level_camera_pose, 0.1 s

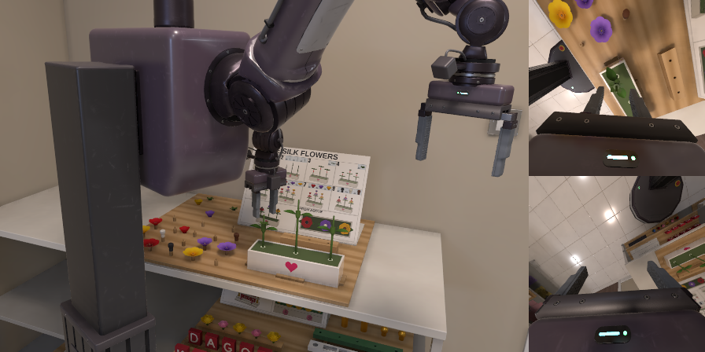R 313 165 660, 0 100 0, -70 0 71, 110. L 13 441 1115, -1 100 1, 80 0 60, 46. Base. Camera 622, 1 29 96, 100 -3 0
R578541415500600500430500571110 L503610529499600501580500560046 B500500500

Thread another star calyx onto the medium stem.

L502607533499600501578500562050
